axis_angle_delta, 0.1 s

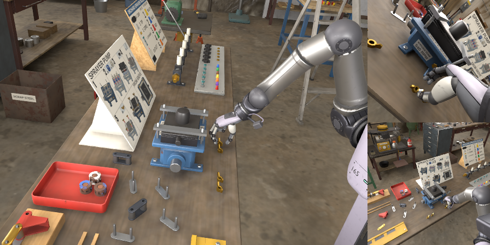R 421 -306 47, 0 0 -100, 95 -32 0, 27, tips 13 20 104, 20 59 105, 5 59 105, -8 34 56. Base. Camera 806 553 677, -23 -82 -52, -97 22 8

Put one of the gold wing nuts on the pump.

position: 0.1 0.0 -0.5; rotation: 0.12 -0.03 0.99 0.8; gripper: 2.6; thumb: 0.0 0.0 0.0; index: 0.0 0.0 0.0; middle: 0.0 0.0 0.0; ring: 0.0 0.0 0.0
base: 0.0 0.0 0.0
